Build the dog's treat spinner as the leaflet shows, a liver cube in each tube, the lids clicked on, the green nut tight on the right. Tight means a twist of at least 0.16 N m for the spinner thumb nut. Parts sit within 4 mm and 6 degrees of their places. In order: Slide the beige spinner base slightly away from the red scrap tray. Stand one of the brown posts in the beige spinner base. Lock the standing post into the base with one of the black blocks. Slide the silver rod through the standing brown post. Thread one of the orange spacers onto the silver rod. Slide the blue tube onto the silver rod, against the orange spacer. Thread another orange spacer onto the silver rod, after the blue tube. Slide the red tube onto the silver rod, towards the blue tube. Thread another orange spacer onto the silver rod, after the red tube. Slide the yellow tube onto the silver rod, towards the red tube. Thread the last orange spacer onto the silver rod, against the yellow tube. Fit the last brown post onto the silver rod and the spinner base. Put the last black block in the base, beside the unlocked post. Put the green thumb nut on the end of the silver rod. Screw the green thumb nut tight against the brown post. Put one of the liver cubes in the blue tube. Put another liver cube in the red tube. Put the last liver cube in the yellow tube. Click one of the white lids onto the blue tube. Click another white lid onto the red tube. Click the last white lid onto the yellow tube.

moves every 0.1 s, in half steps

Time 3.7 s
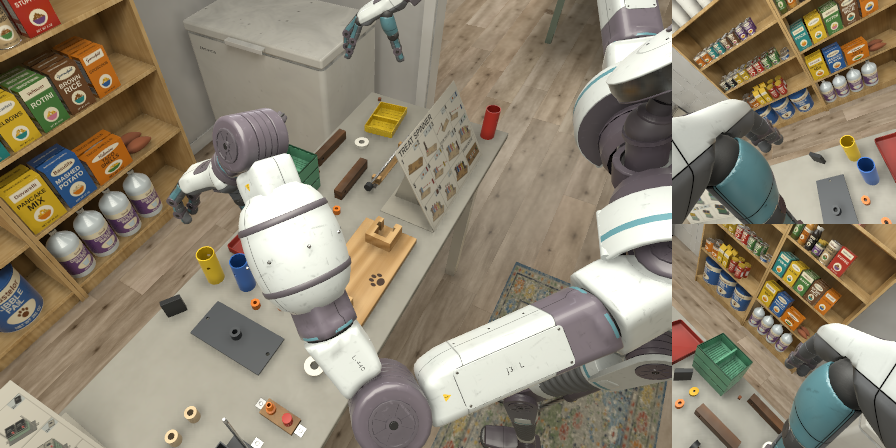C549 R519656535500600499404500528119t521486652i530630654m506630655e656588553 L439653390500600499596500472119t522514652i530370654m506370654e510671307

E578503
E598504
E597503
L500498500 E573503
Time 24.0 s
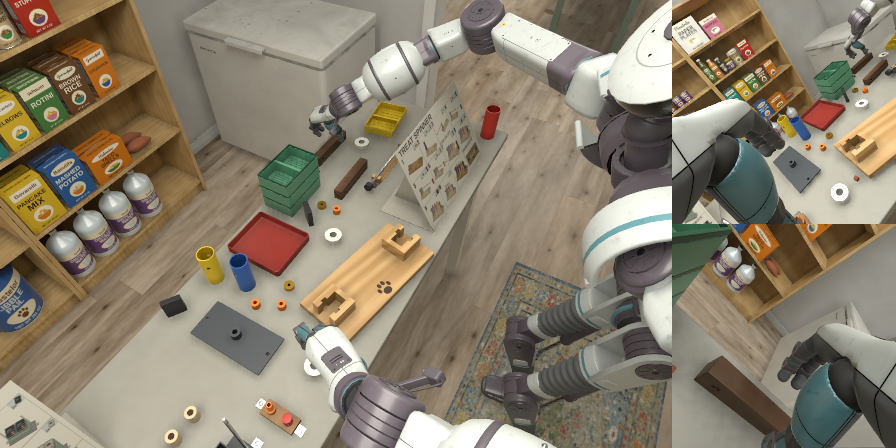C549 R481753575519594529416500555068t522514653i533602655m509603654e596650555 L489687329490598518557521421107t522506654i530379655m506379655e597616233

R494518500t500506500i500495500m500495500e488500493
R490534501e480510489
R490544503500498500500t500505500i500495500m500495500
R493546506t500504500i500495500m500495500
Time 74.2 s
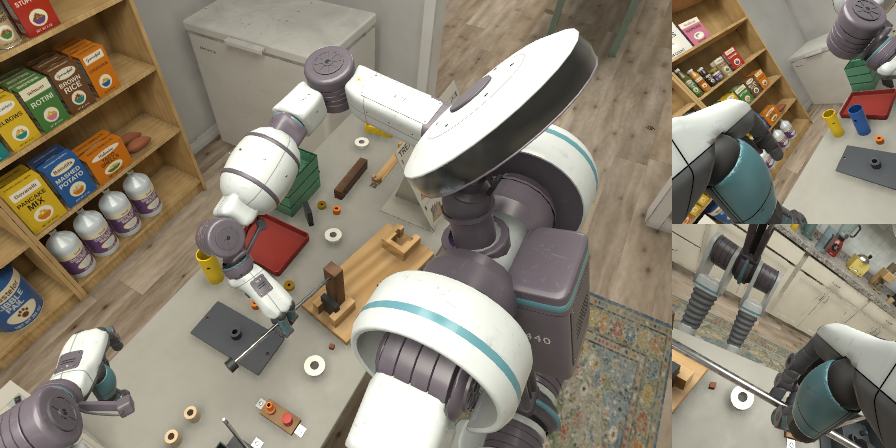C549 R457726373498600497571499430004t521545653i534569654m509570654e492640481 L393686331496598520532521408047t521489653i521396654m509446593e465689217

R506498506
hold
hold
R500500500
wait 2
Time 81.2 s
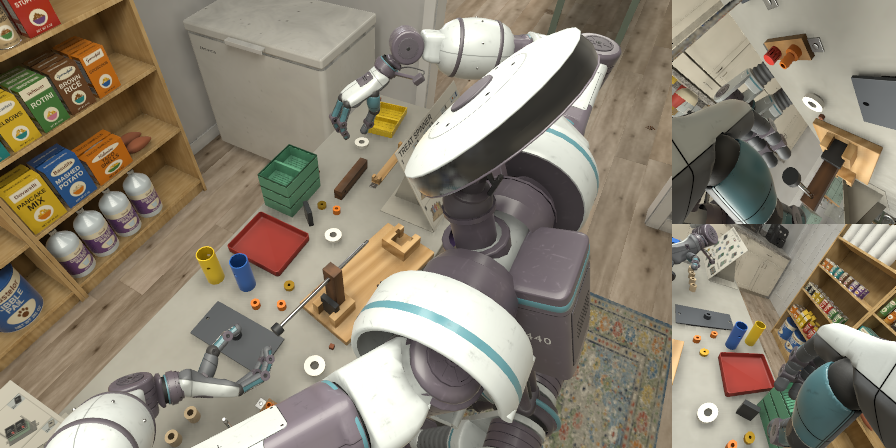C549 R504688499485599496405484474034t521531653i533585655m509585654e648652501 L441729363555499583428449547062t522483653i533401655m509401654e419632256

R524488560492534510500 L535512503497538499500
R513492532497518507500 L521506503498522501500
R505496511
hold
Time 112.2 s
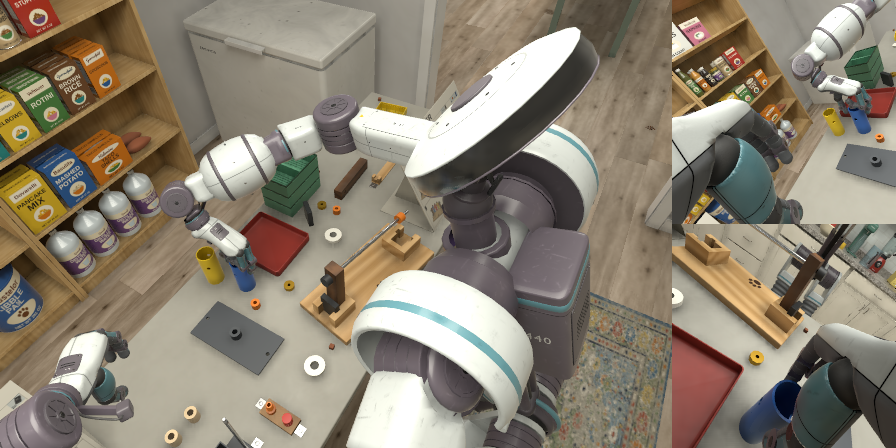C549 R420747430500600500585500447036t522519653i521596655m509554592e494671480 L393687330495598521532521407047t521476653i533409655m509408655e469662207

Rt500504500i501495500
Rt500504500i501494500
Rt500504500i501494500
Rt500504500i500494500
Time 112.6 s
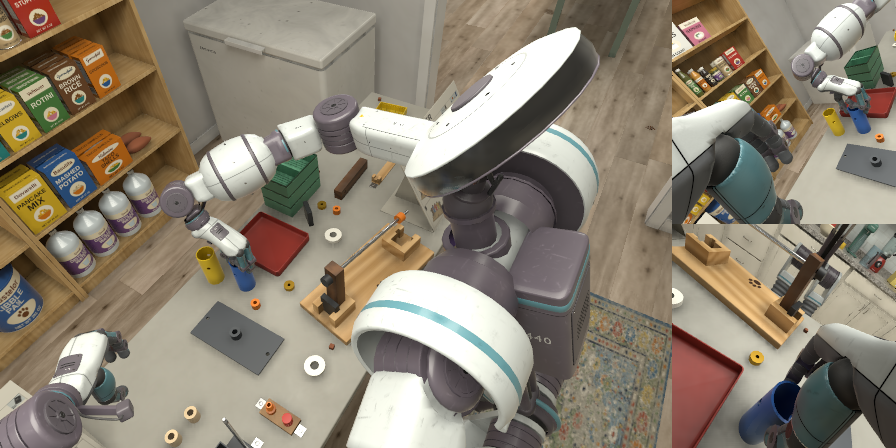C549 R420747430500600500585500447030t521522653i522591655m509554592e494671480 L393687330495598521532521407047t521476653i533409655m509408655e469662207

Rt500503499i500497499
Rt501508498i501492498m500500497
Rt501514498i502487497m500499496
Rt501514498i502487498
Rt501515498i502486498m500500496
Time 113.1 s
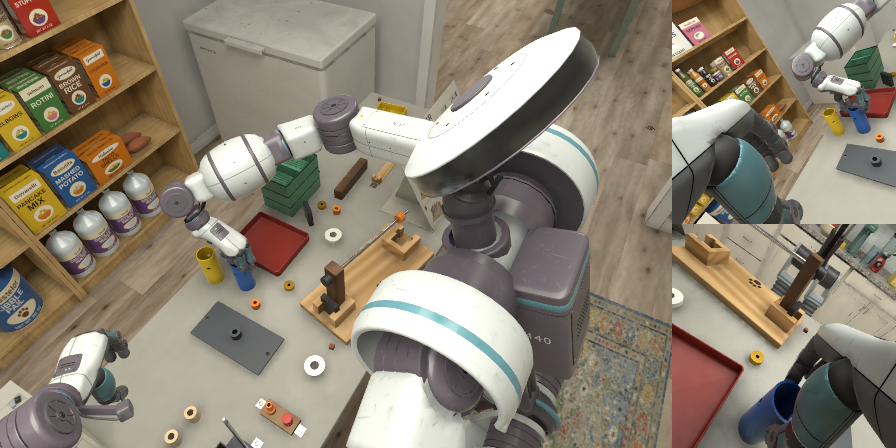C549 R420747431500600500585500447027t521524653i522589654m509553589e494671480 L393687330495598521532521407047t521476653i533409655m509408655e469662207

R500494500m500500496
R503468501t501514498m500500496
R508440505498500501500m500500496
R533426514497498502500e531464542
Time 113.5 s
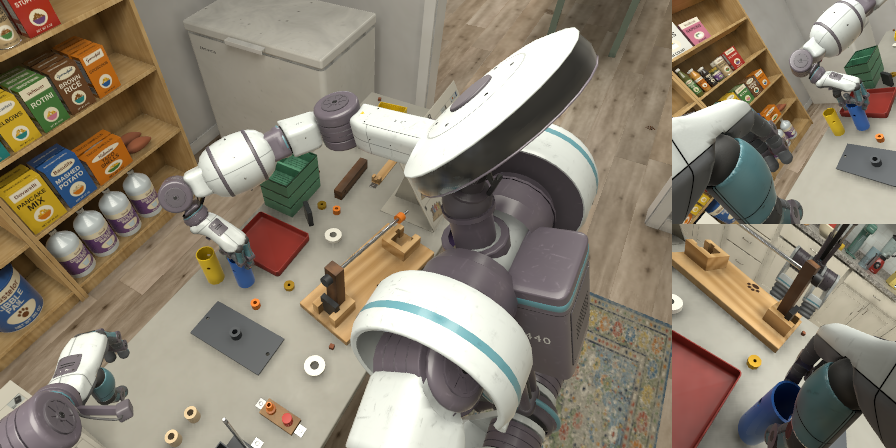C549 R420741431500600500585500447027t521524653i523589655m509553584e495668482 L392687330496598521532521407047t521476653i533409655m509408655e469662207

R564432526494496502500m500500496e554466563
R587446539493496500500e576474575
R597462544493494500500e586486575
R601476547493496500500m500502498e593492571
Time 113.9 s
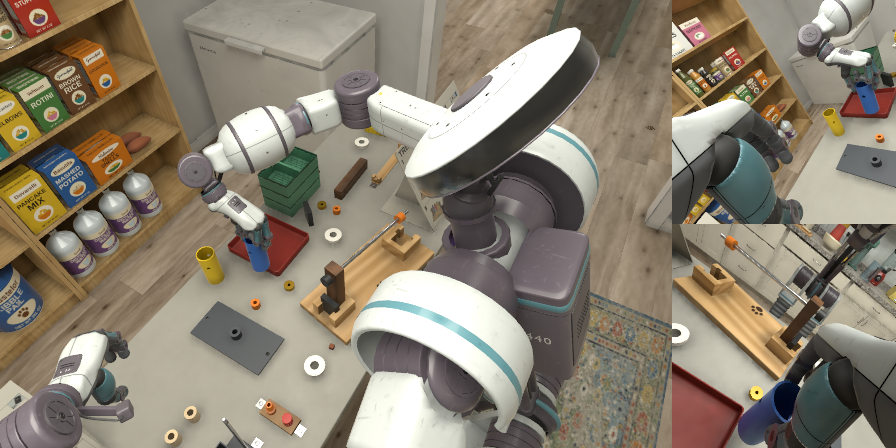C549 R436730438498600496587500450027t521524653i523589655m509553580e509662496 L393687330495598521532521408047t521476653i533409655m509408655e469663207

R603482546493496500500e600494567
R603484546493498500500e604494562
R605486545494498502500e607494555
R607490545e609494551
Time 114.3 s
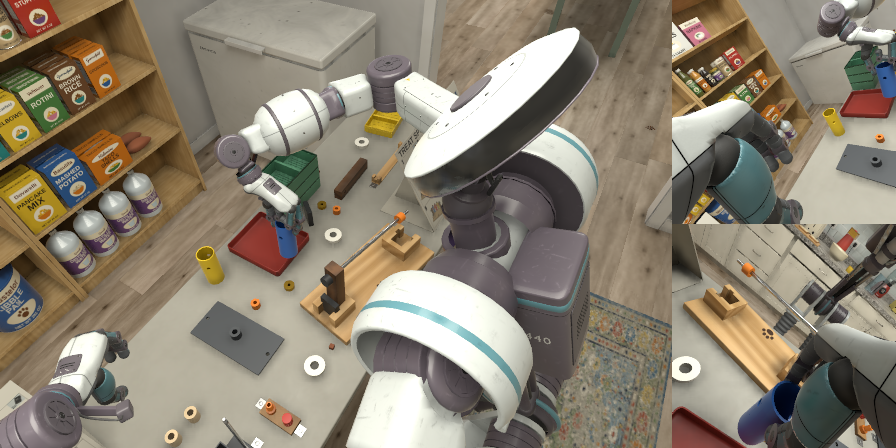C549 R457726447496600492587499451028t521524653i523589655m509555579e531661509 L393687330496598521532521408047t521476653i533409655m509408655e469663207

R607488545497500502500e613490546
R606492543497502502500e616492540
R605488545499504503500e619488533
R606490543499504503500e622488527
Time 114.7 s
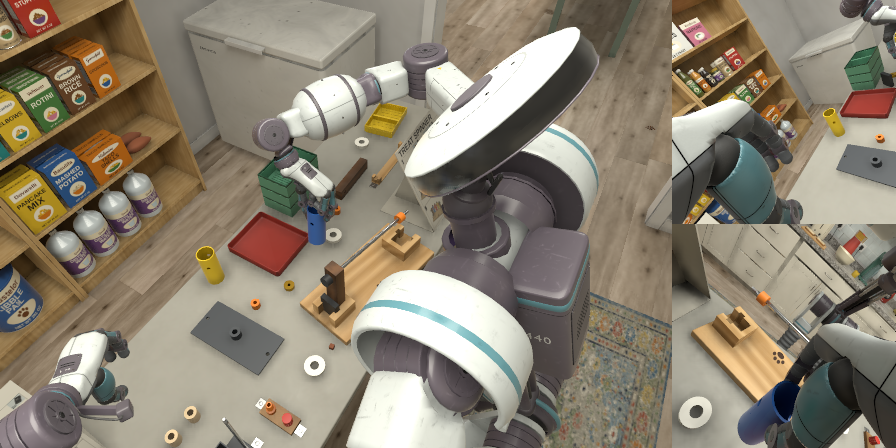C549 R478724456493599491587502450028t521524653i523589655m509555579e555659517 L393687330495598521532521408047t521476653i533409655m509408655e469662207

R608494542499504503500e626490522
R607494541501506502500e626488514
R609494540503508501500e629486508
R609494537503510501500e630484500
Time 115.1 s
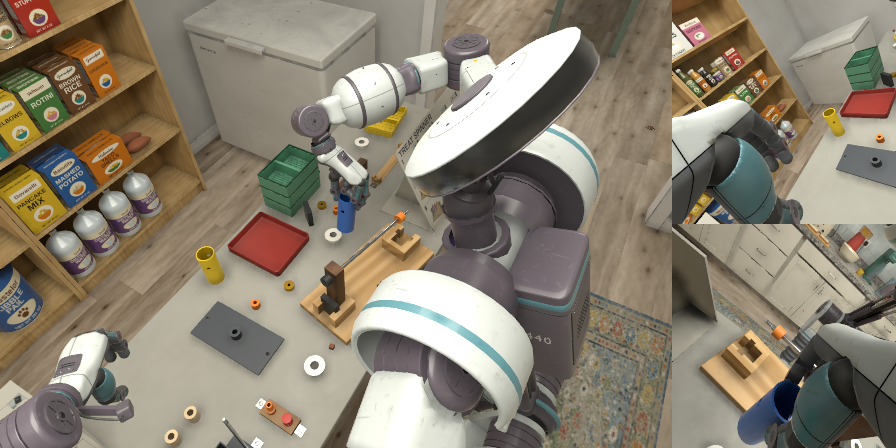C549 R497723463490599492585504447028t521524653i523589655m509555579e581656521 L393687330495598521532521408047t521476653i533409655m509408655e469662207

R611496536503510501500e631484492
R609496532504512500500e631484485
R609500530503512498500e628488477
R608500521502512496500e626486471
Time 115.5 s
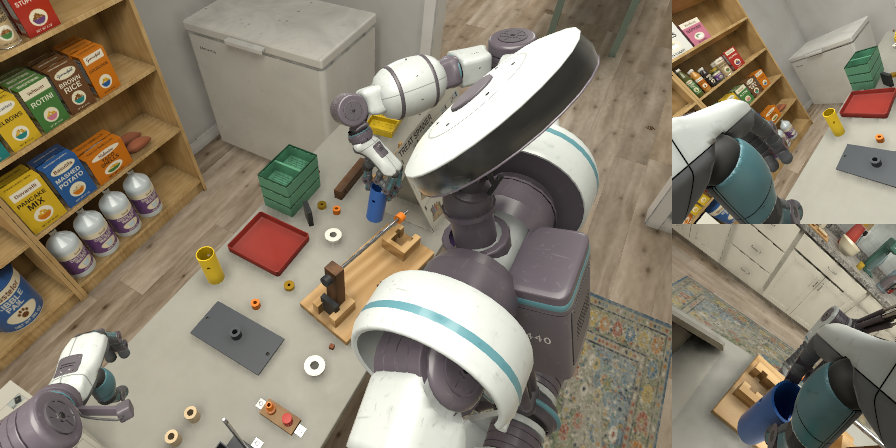C549 R519722470488599496580507441028t521524653i523589655m509555579e609653518 L393687330496598521532521408047t521476653i533409655m509408655e469662207

R612508511501514494500e619488464
R610514501499514491500e604486462
R601520490497514488500
R560518476497510488500
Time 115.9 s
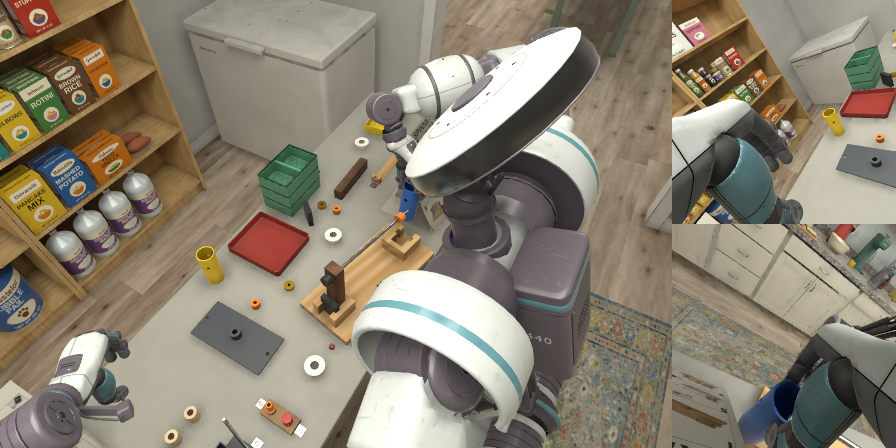C549 R545725472492600496574503433028t521524653i523589655m509555579e632650510 L393687330495598521532521408047t521476653i533409655m509408655e469662207

R520512468499506491500
R495506477
hold
hold
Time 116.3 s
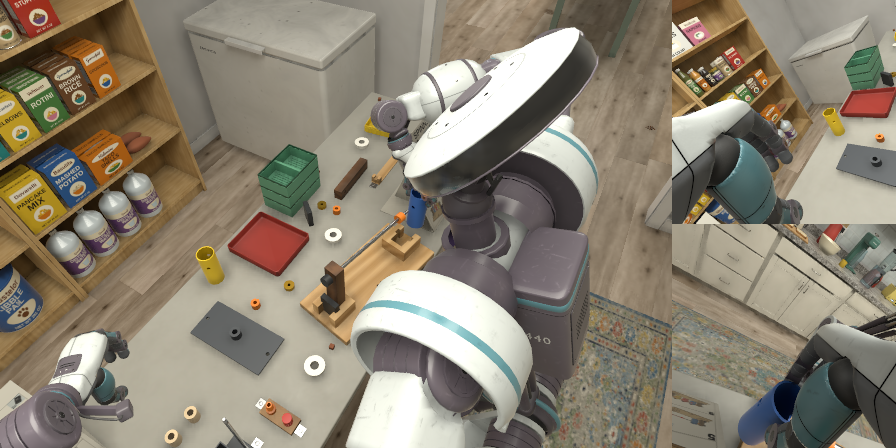C549 R547726467496600496572500431028t521524653i523589655m509555579e631651510 L392687330496598521532521407047t521476653i533409655m509408655e469662207

hold
hold
hold
R496500498
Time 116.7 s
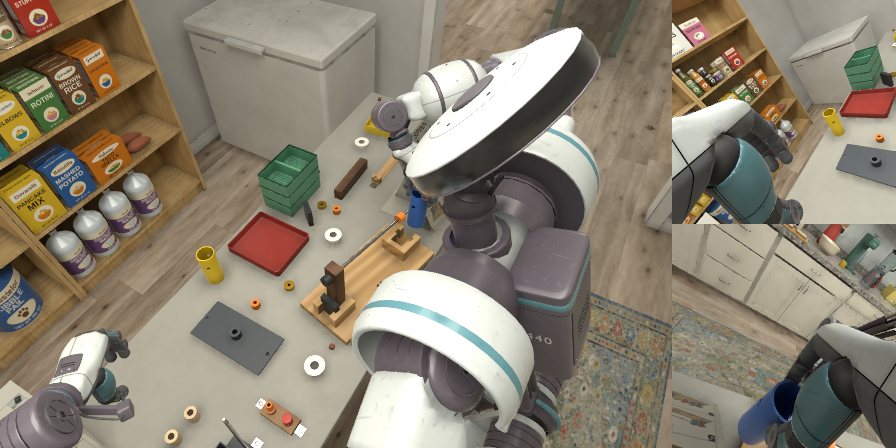C549 R547726467496600496572500431028t521524653i523589655m509555579e631651510 L393687330495598521532521407047t521476653i533409655m509408655e469662207

R494500494
R493500493500502500500
R490500492498502501500
R490500492
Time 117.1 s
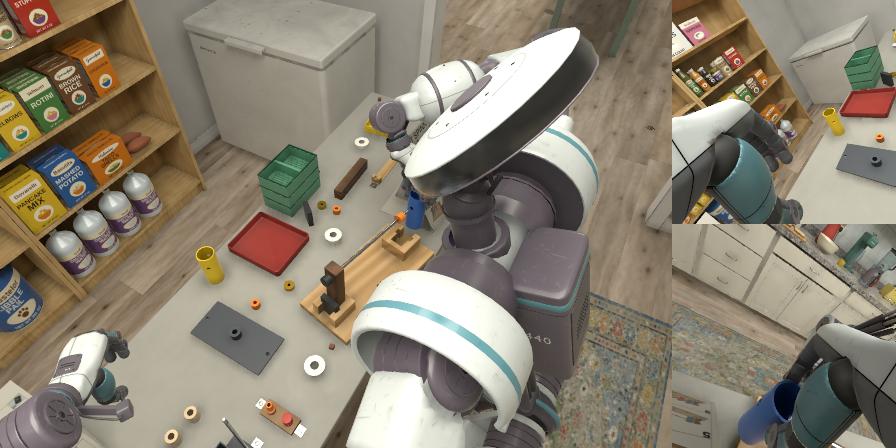C549 R546726466496600496572500430028t521524653i523589655m509555579e630651511 L393687330495598521532521407047t521476653i533409655m509408655e469662207

R490500492
R490500492
R490498492
R492498491
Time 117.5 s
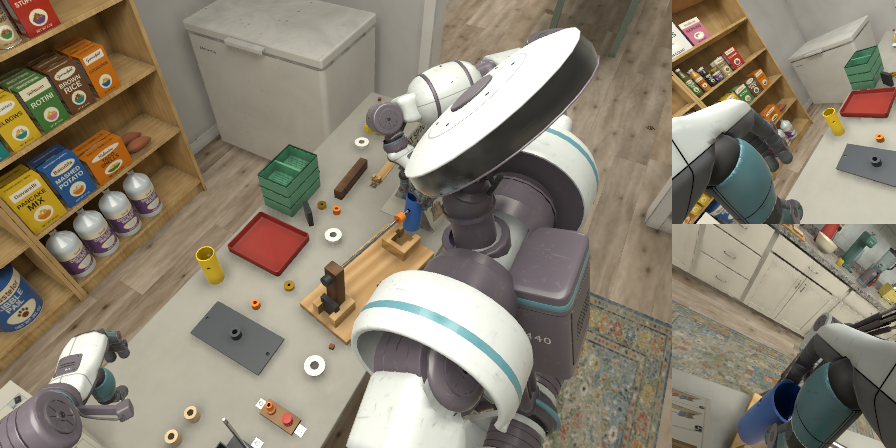C549 R544726465496600495571500430028t521524653i523589655m509555579e627651512 L393687330495598521532521407047t521476653i533409655m509408655e469662207

R492500491
R492500491t502514498i501486497
R493498493
R492498491
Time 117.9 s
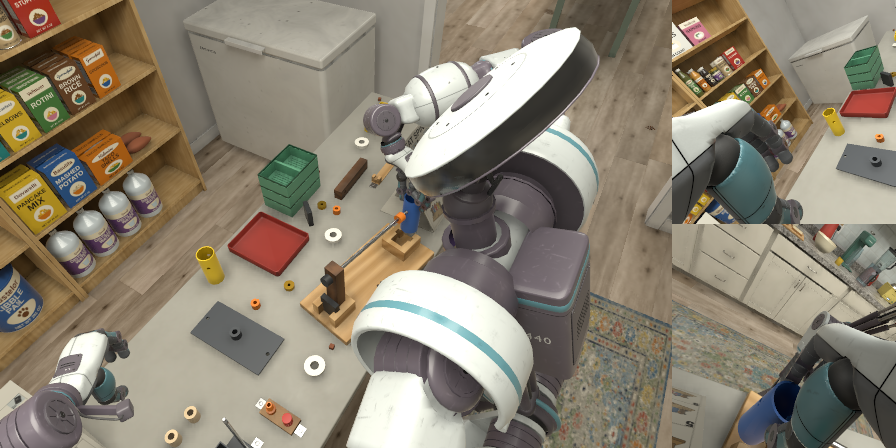C549 R542726463496600496571500430028t522524653i522589655m509555579e625652513 L393687330495598521532521407047t521476653i533409655m509408655e469662207

R492500491
R492500491
R492498491
R492498491
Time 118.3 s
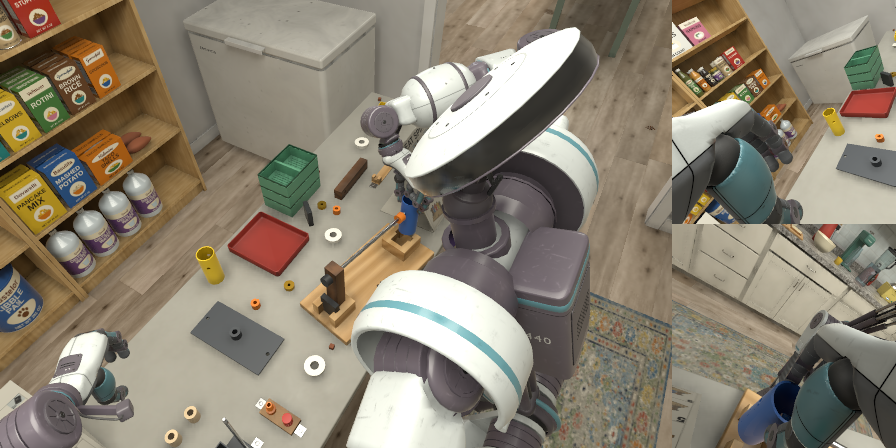C549 R540726461496600495572500430028t522524653i522589655m509555579e623653514 L393687330495598521532521407047t521476653i533409655m509408655e469662207

R492500491
R492500491
R492498491
R490498492
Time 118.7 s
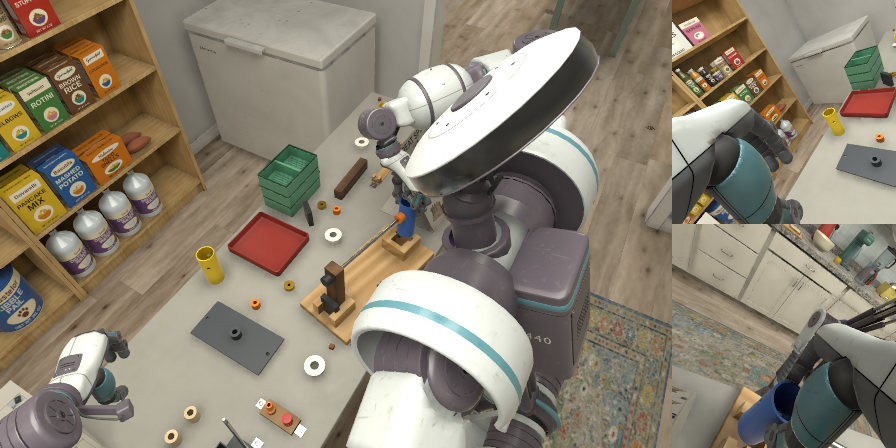C549 R539726459496600495571500430028t522524653i522589655m509555579e620653514 L393687330495598521532521407047t521476653i533409655m509408655e469662207

R490500492
R492500491
R492498491
R492498491
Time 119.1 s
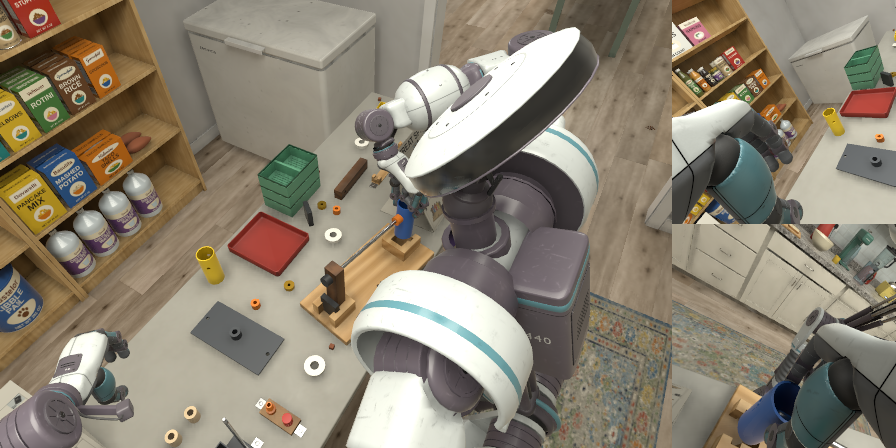C549 R537726457496600495571500430028t522524653i522589655m509555579e618654515 L393687330495598521532521407047t521476653i533409655m509408655e469662207

R492500491
R492500491
R490498492
R490498492
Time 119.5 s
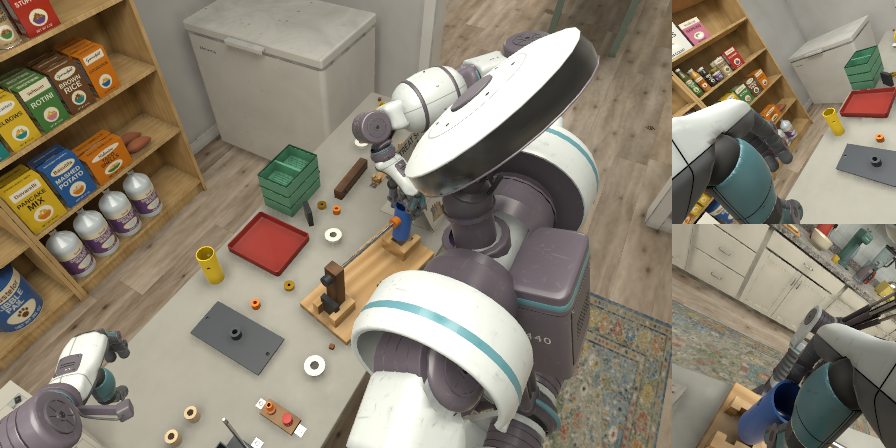C549 R535726456496600496571500430028t522524653i522589655m509555579e615654516 L393687330495598521532521407047t521476653i533409655m509408655e469662207

R490498492
R492500491
R492500491
R492500491
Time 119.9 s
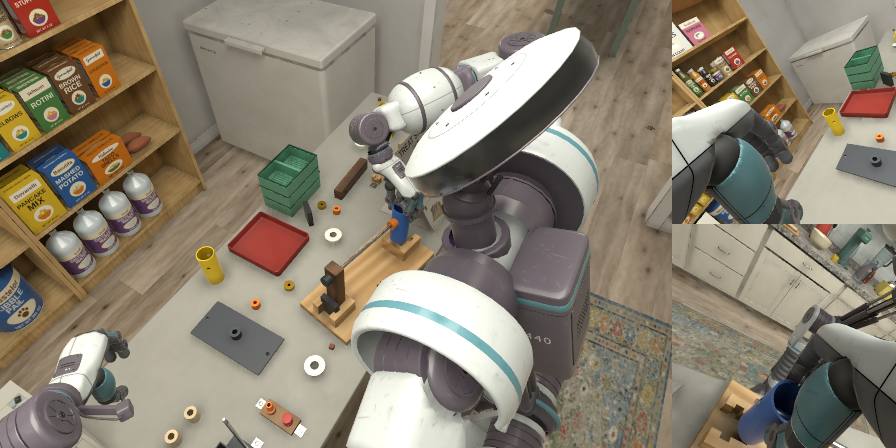C549 R533726454496600496572500430028t522524653i522589655m509555579e612655517 L393687330495598521532521407047t521476653i533409655m509408655e469662207

R492498491t500514498e486494504
R492498491
R493498493
hold
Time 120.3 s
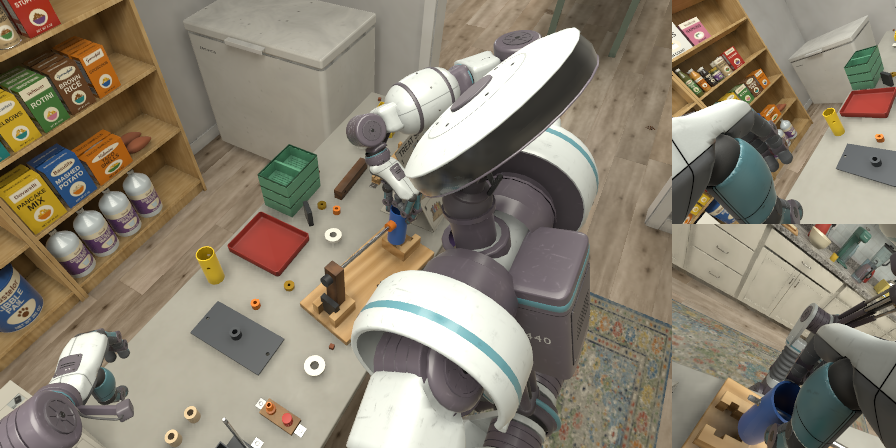C549 R532725452496600496572500430028t522524653i522589655m509555579e609654518 L393687330495598521532521407047t521476653i533409655m509408655e469662207

hold
hold
R482498483
R463498464
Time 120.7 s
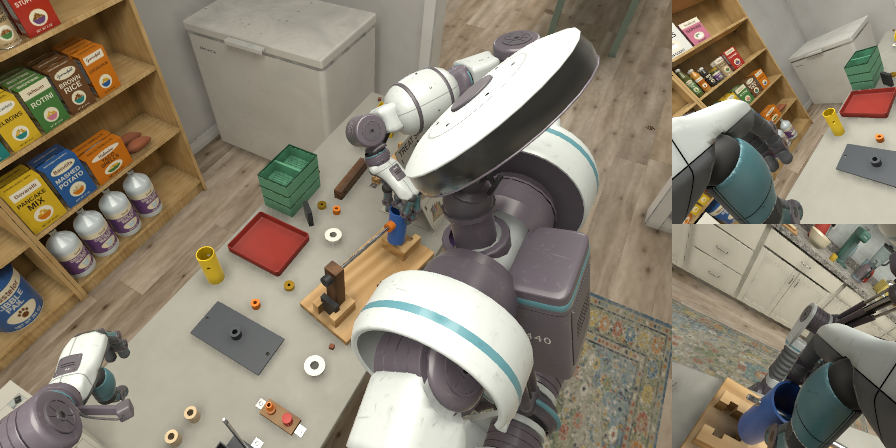C549 R531725451496600495571500430028t522524653i522589655m509555579e608655518 L393687330495598521532521407047t521476653i533409655m509408655e469662207

R450496451
R448496448
R449496447
R451496446e419508507
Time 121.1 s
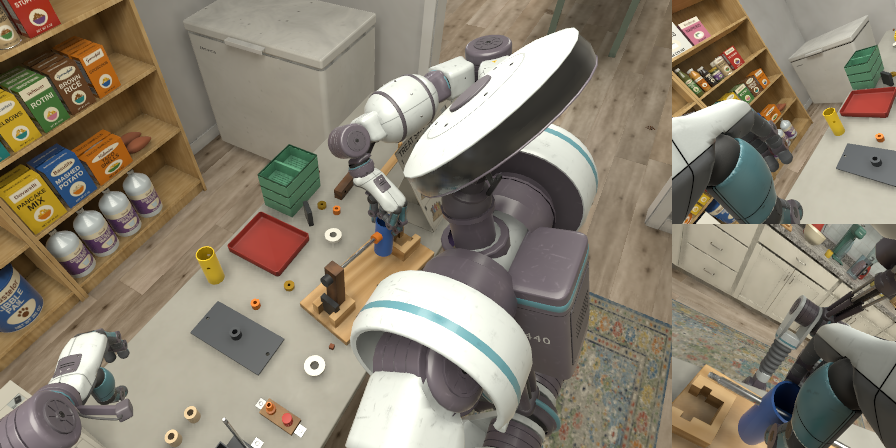C549 R522725442496600496572500430028t522524653i522589655m509555579e591658520 L392687330496598520532521407047t521476653i533409655m509408655e469662207

R449494447e417504504
R450494449499500503500e419504500
R449498447e420510497
R448496448e419510492
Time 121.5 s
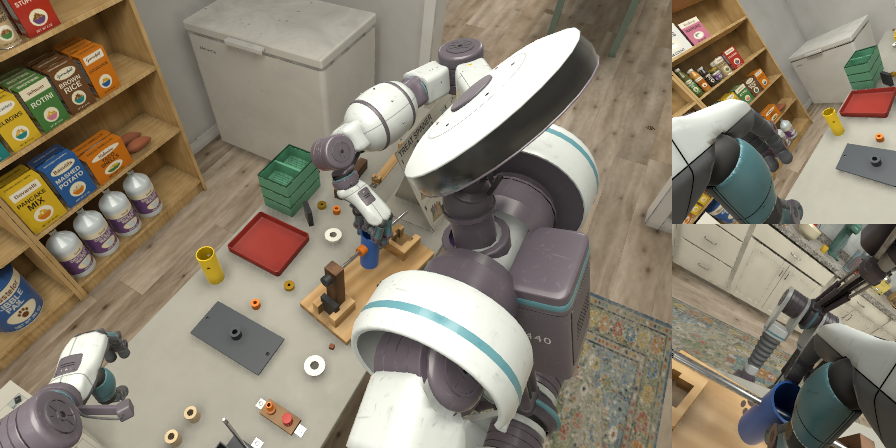C549 R510724430496600496572500430028t522524653i522589655m509555579e573660520 L393687330496598520532521407047t521476653i533409655m509408655e469662207

R448494448e417508489
R451496450e423506488
R456498454e429508486
R464496462e445506488
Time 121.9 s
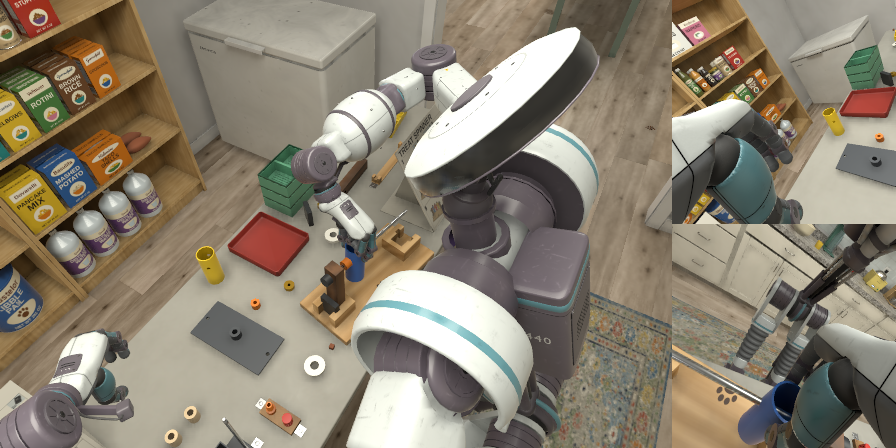C549 R500723420496600496572500430028t522524653i522589655m509555579e556661517 L393687330495598520532521407047t521476653i533409655m509408655e469662207

R479498478e469504492
R493498493
hold
hold
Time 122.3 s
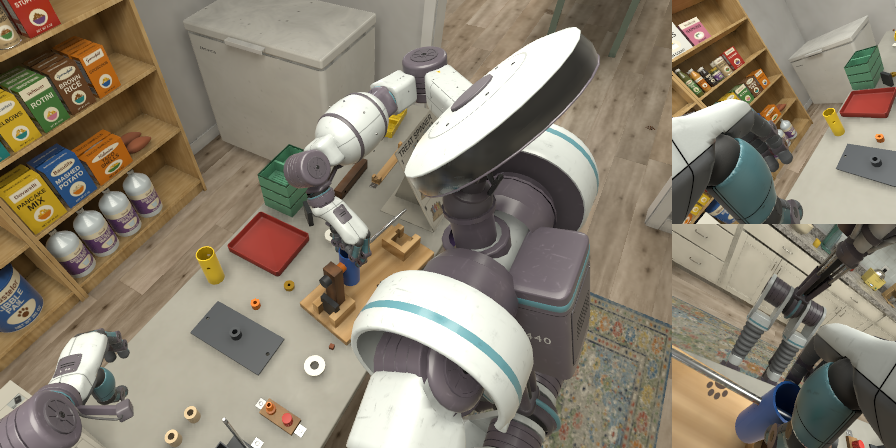C549 R498723417495600496572500430028t522524653i522589655m509555579e552661516 L393687330495598521532521407047t521476653i533409655m509408655e469662207

hold
hold
Rt500511498i501489498
Rt500504500i500496500
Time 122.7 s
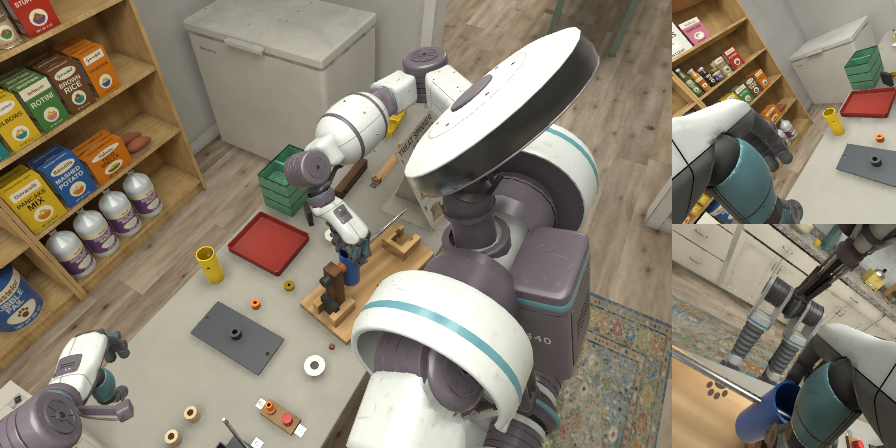C549 R498723417495600496572500430028t522524653i522589655m509555579e552662516 L393687330495598521532521407047t521476653i533409655m509408655e469662207

Rt500499500i500501500
hold
Rt500499500i500501500
R497494499t500499500
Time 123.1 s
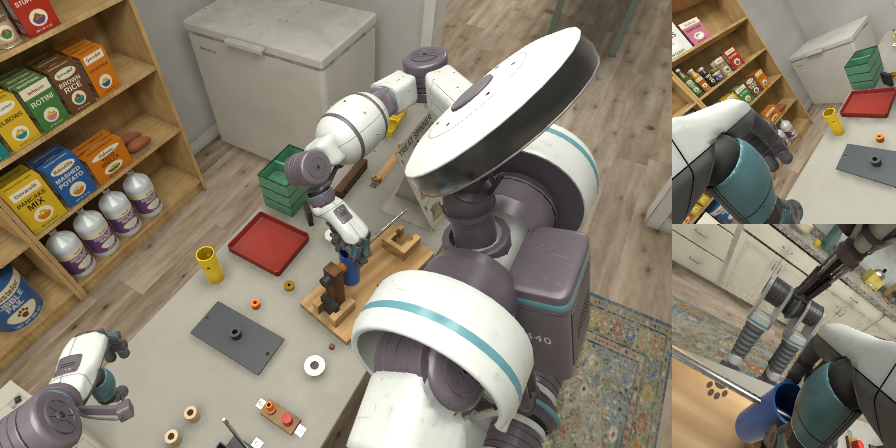C549 R498722417495600496572500430031t522522653i522591655m509555579e552661516 L393687330495598521532521407047t521476653i533409655m509408655e469662207

R497474499t500497500i500503500
R497450499t500494500i499508500m500499504
R486436500500502500500t500492500i499510500m500499508
R465436501498502501500t500492500i500509500m500498509e476466496
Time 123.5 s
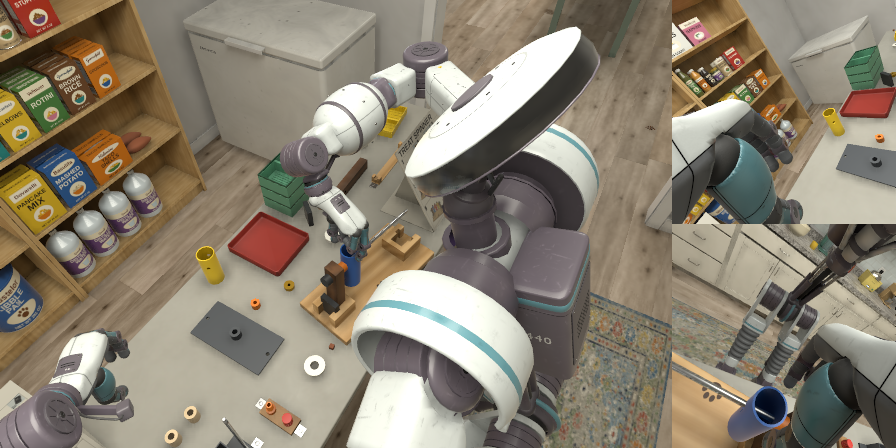C549 R496712417495600496571501430041t521515653i521600655m509554584e551658517 L393687330495598521532521407047t521476653i533409655m509408655e469662207

R432456501t500496500m500500508e453474490
R407482503498502501500m500500506e439490482
R394510501m500501504e427506475
R394528501e427514471
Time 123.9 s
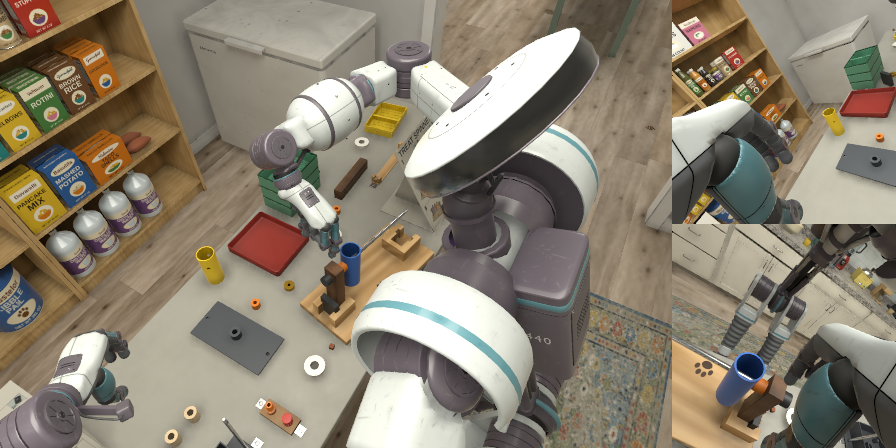C549 R477710417495600495570500429046t521512653i522603655m509554592e539655513 L393687330496598520532521407047t521476653i533409655m509408655e469662207

R397546499m500500501e426520467
R404554498503500501500m500500501
R409564495504498500500
R412570492504498500500
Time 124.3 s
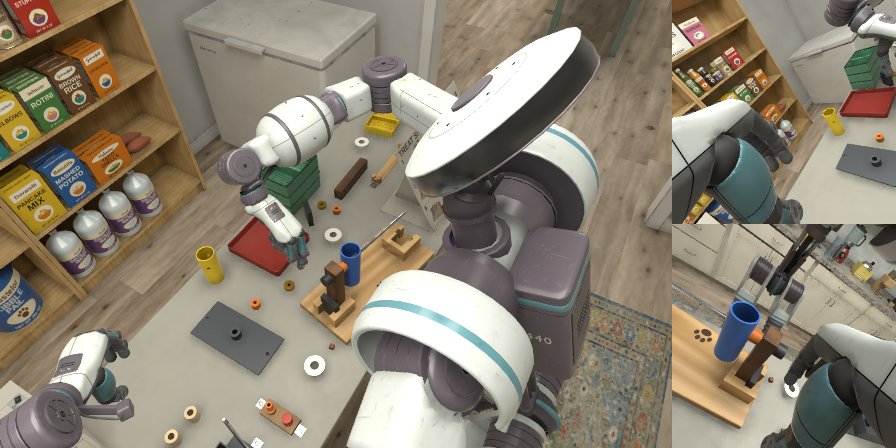C549 R457721416496600496571500430046t521512653i522603655m509554593e524660506 L393687330495598520532521407047t521476653i533409655m509408655e469662207

R415576490504498500500e433532455
R420580490504498500500e436530453
R426584488503498498500e439534449
R430588490503500498500e442538447
